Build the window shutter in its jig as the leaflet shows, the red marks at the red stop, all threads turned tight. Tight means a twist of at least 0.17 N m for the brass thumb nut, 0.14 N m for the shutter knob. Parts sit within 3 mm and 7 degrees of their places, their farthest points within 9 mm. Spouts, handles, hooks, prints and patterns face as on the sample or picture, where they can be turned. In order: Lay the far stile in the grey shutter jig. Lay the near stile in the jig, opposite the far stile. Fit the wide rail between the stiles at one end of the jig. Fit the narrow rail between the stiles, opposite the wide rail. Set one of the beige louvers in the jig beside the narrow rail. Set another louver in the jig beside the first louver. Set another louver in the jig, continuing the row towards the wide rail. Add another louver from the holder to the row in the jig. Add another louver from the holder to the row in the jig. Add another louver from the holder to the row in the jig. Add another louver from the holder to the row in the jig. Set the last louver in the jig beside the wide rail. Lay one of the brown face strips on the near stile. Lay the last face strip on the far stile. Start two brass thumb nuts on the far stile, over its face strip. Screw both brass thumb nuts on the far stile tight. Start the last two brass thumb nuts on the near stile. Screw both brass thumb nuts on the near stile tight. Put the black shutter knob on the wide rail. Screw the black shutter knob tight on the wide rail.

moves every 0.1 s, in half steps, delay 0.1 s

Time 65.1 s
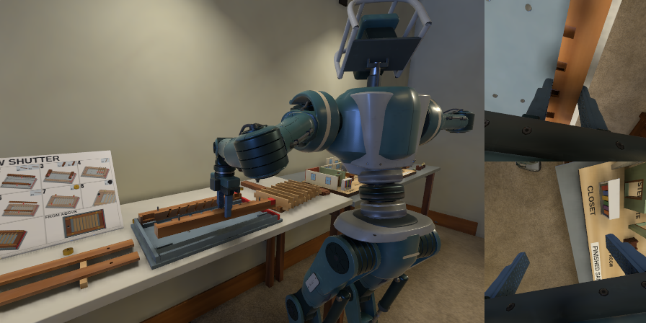C511 R667563533500600500439500579110e727506487 L487581423498600498557500418036e510517353

L499512498500500500500e494488502
L500502500e498492499
hold
hold
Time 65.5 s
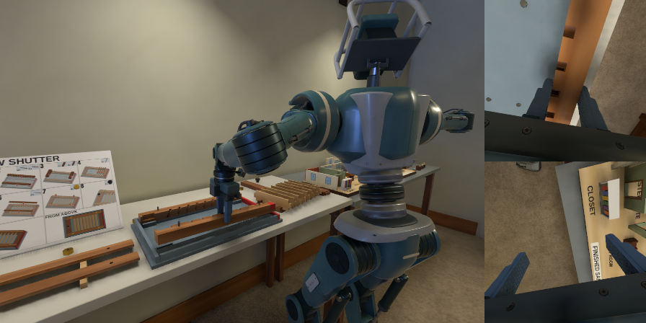C511 R667563533500600500439500579110e727506487 L487584423498600498557499418036e509515353

L500510500
L500520500e490488503
L501520498e490482503
L501512498e492484502
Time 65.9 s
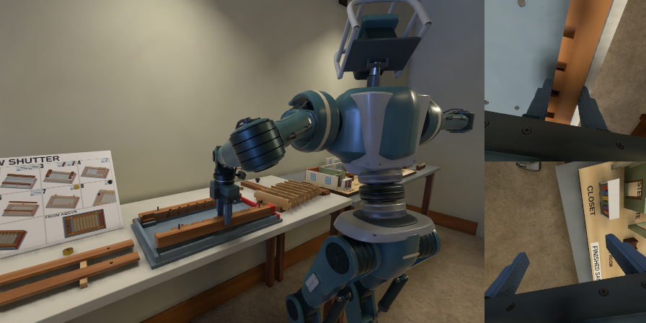C511 R667563533500600500439500579110e727506487 L487587423499600498557499418036e508514353

L502508499e494490502
L502506499
L504504501
L505502503
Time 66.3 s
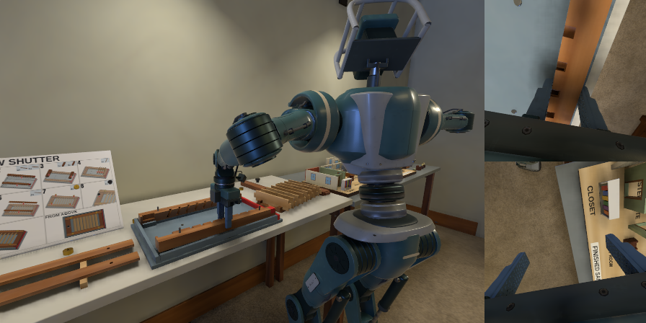C511 R667563533500600500439500579110e727506487 L487589423499600499558499418036e507512354

L506504505501502498500
L505508503
L503508503501502498500
L501506502
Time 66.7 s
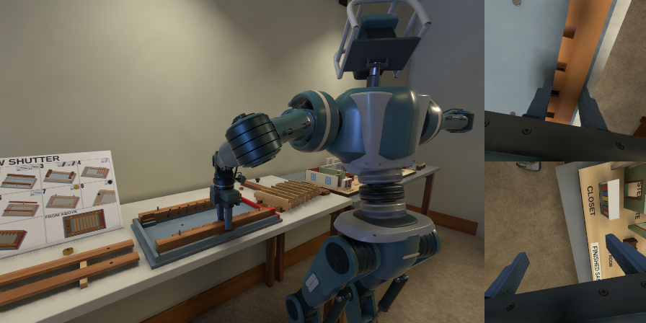C511 R667563533500600500439500579110e727506487 L487590423500600499557500418036e506512354

hold
hold
hold
L501502502501500498520
hold
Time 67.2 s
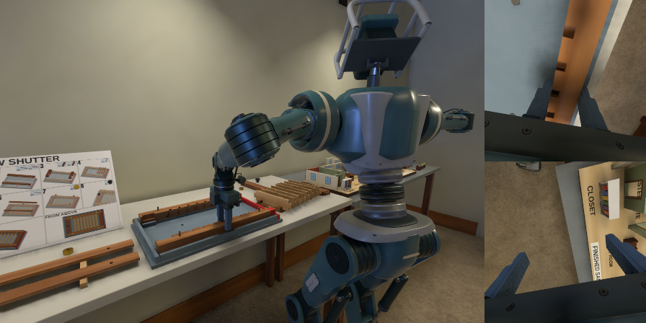C511 R667563533500600500439500579110e727506487 L487591423500600499557499418036e506512354

L501502502502500499500
L500500500
hold
hold
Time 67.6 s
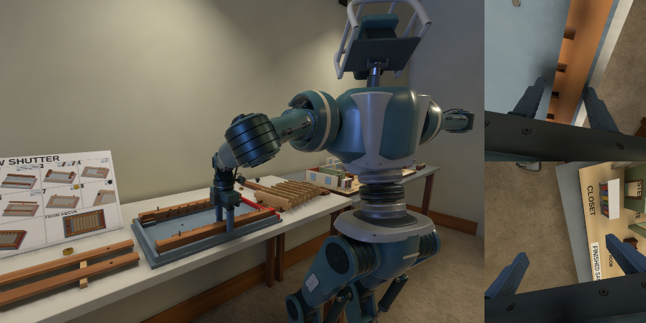C511 R667563533500600500439500579110e727506487 L487591423500600500557500418056e506512354

L500492500
L499478498498500501500
L502462499
L503446503e512500492
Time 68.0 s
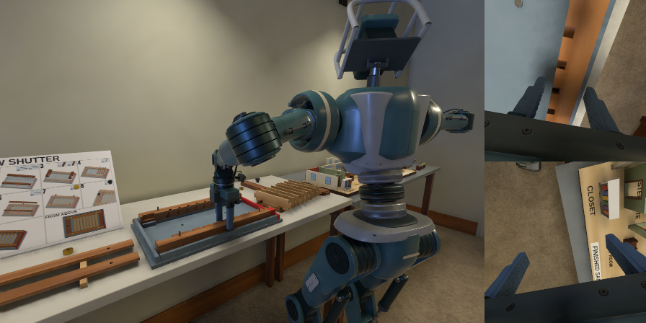C511 R667563533500600500439500579110e727506487 L487586423500600499557499418056e507511354

L507436517498504501500
L516428537500510500500
L528440563500514500500
L536464585500518500500
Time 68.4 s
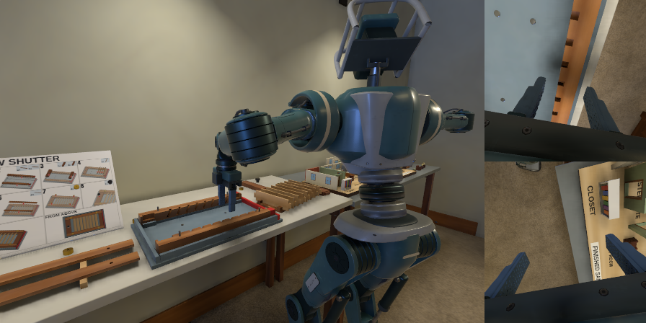C511 R667563533500600500439500579110e727506487 L489574428500600499553499415056e505511355

L542486596500522500500e401500593
L543496600500524500500e402496609
L546500601499522498500e408490624
L546500601501522498500
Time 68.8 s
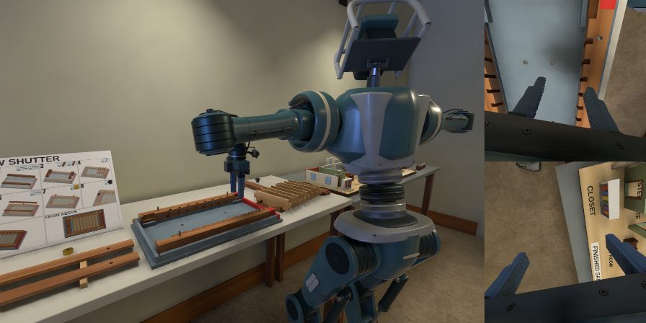C511 R667563533500600500439500579110e727506487 L498571449499600498539499408056e486510372

L547500601502524499500
L549500598500524500500
L553500597500526500500
L555500596502526499500
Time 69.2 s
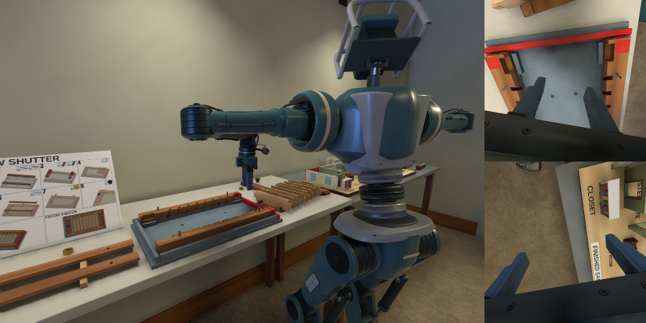C511 R667563533500600500439500579110e727506487 L508571470499600498523498403056e472506402

L558500593502526499500
L560500593502526499500
L563500590502528499500e523484625
L567498588502530499500e532484618
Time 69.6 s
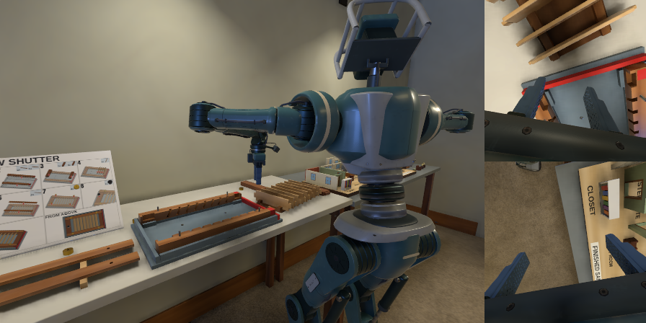C511 R667563533500600500439500579110e727506487 L520571489499600499504499400056e471502431

L568498586500528500500e540490611
L571500583500530500500e549494606
L576500577501530498500
L579500574502530499500
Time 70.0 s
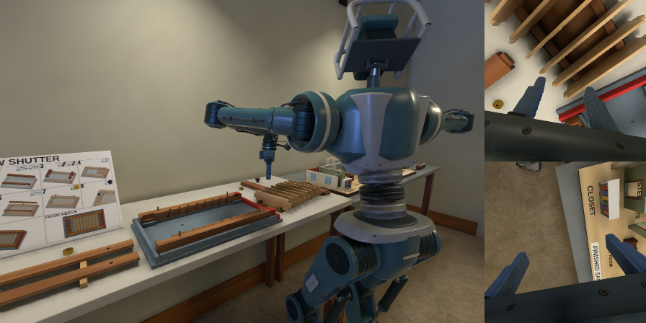C511 R667563533500600500439500579110e727506487 L537571509499600499479499402056e482500461

L580500572502530499500
L584500570502532499500
L588500567500534500500
L590500562500534500500
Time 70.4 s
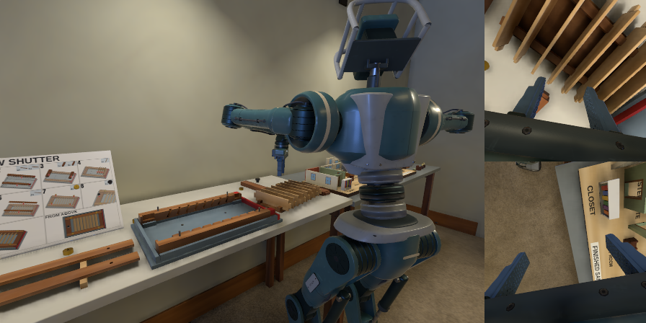C511 R667563533500600500439500579110e727506487 L553571523499600499460499408056e493501475

L593500557502534499500
L596500554502534499500
L597500550502534499500
L599500545502534499500
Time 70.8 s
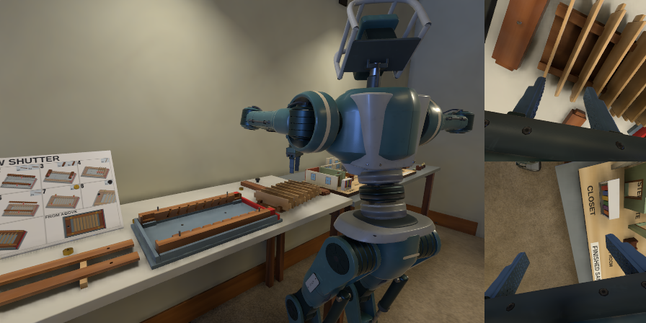C511 R667563533500600500439500579110e727506487 L573571535499600499439499421056e511503488

L596504540500532500500
L592510535500530500500
L575526527501526498500
L549544516501516498500
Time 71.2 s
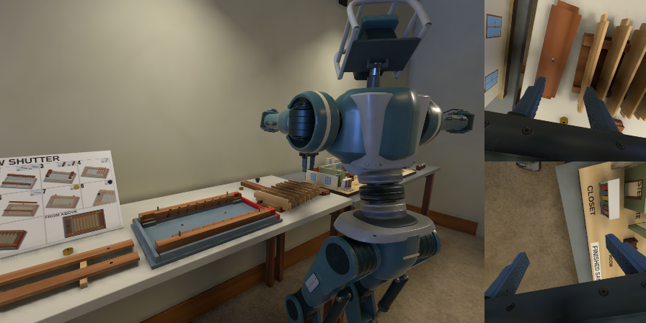C511 R667563533500600500439500579110e727506487 L595574543500600499421499439056e537507496

L521548508502508499500
L507538504
L502522501
L500510500
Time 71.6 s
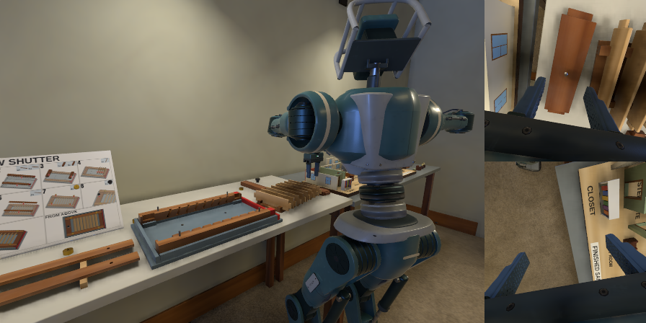C511 R667563533500600500439500579110e727506487 L598582544500600499418500442056e541512497

hold
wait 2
R500500500500500500460 L500514500500500500517
R500500500500500500460 L500530500
R500500500500500500460 L500548500
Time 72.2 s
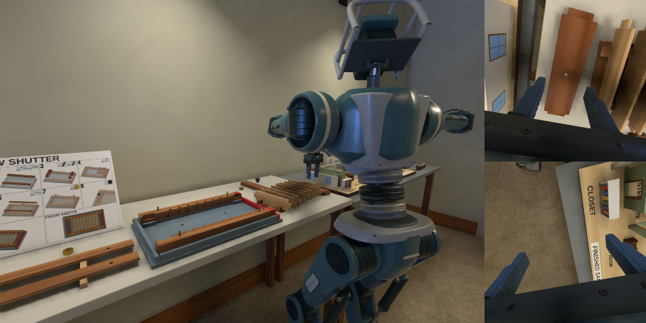C511 R667563533500600500439500579110e727506487 L598583544500600500419500442056e541512497

R500500500500500500460 L498556499
R500500500500500500460 L498554499
R500500500500500500460 L500544500
R500500500500500500460 L500534500
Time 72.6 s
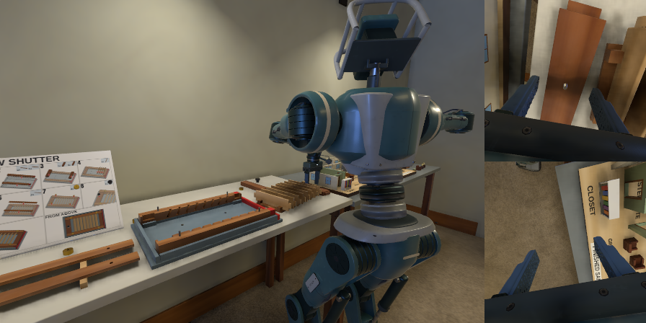C511 R667563533500600500439500579074e727506487 L597594544500600499418500442073e543518496

R500500500500500500460 L500526500
R500500500500500500460 L500514500
R500500500500500500460 L500504500
R500500500500500500462
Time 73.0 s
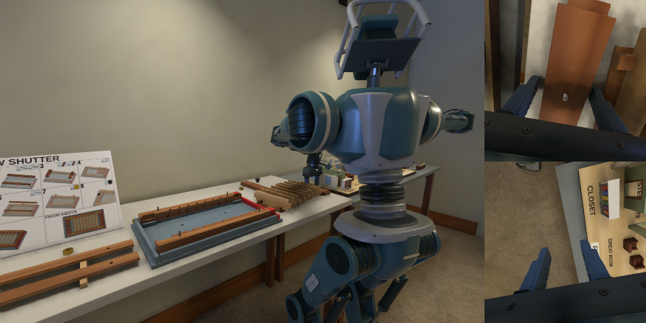C511 R667563533500600500439500579038e727506487 L597599544500600500418500442073e544522495

hold
hold
hold
hold
